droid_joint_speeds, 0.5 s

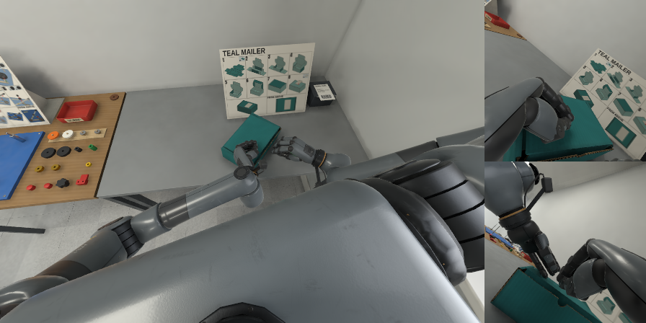R joints 6 95 -78 123 55 59 -11, 364 -253 919, 57 57 -60, 42 42 80, 0, tips 16 45 121, 24 51 125, 6 49 124, -13 51 121. L joints 28 15 -75 109 143 75 -26, 420 -184 924, 52 -77 -37, -82 -58 5, 0, tips 16 -44 120, 24 -49 124, 6 -48 123, -13 -48 119. Torso joints 724. Base. Head -20 63. Camera 109 -22 1458, 43 -16 -89, -34 -94 0

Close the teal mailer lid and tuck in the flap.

[-0.02, 0.04, -0.01, 0.00, -0.02, 0.04, 0.02, 1.00, -0.005, -0.016, 0.011, 0.002, 0.015, 0.008, 0.000, 0.004, 0.001, 0.000, 0.000, 0.000, -0.01, -0.01, -0.02, -0.06, -0.03, -0.03, 0.05, 1.00, 0.000, 0.000, 0.000, 0.000, 0.000, 0.000, 0.000, 0.000, 0.000, 0.000, 0.000, 0.000, -0.001, 0.000, 0.000, 0.000, 0.00, 0.00]
